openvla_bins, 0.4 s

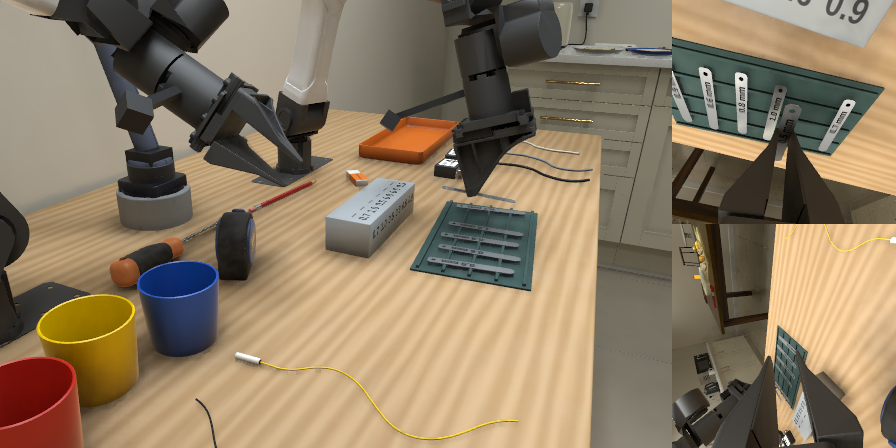R -49 -54 507, 82 57 7, -57 79 21, 24. L 185 -50 735, 25 94 22, 36 -30 88, 12. Camera 292, 1 -92 -38

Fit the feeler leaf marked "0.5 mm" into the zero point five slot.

155 116 176 125 128 127 82 88 127 89 114 115 175 6
